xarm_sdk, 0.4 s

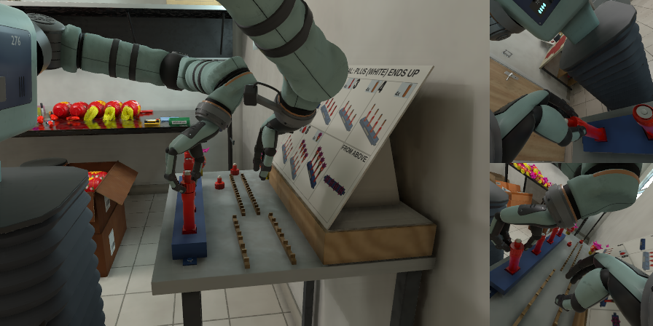R 520 -71 932, -24 1 -97, 4 100 0, 30, tips 13 18 105, 18 60 105, 4 61 105. L 389 -41 902, 0 0 -100, 85 53 0, 16, tips 16 -25 104, 16 -53 105, 3 -53 105. Base. Camera 405 -629 1107, 14 95 -28, 99 -15 0
right.set_servo_cartesian([519.7, -70.7, 932.2, -179.9, -13.7, 177.4])
right.set_gripper_position(321)
right.move_thumb(13.0, 17.6, 104.5)
right.move_index(18.1, 60.5, 105.3)
right.move_middle(3.9, 60.8, 105.4)
left.set_servo_cartesian([388.6, -41.1, 901.7, -179.9, 0.2, 121.7])
left.set_gripper_position(166)
left.move_thumb(16.4, -24.7, 104.1)
left.move_index(16.4, -52.8, 105.2)
left.move_middle(3.1, -53.3, 104.6)
base.move(0.0, 0.0, 0.0)

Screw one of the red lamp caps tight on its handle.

right.set_servo_cartesian([519.7, -71.1, 932.1, -179.9, -13.7, 177.4])
right.set_gripper_position(320)
right.move_thumb(13.1, 17.0, 104.6)
right.move_index(18.1, 60.0, 105.4)
right.move_middle(3.9, 60.4, 105.4)
left.set_servo_cartesian([388.7, -41.3, 902.0, -180.0, 0.2, 121.6])
left.set_gripper_position(237)
left.move_thumb(17.0, -20.6, 104.4)
left.move_index(16.5, -55.8, 105.5)
left.move_middle(2.9, -56.1, 105.2)
base.move(0.0, -0.1, 0.0)
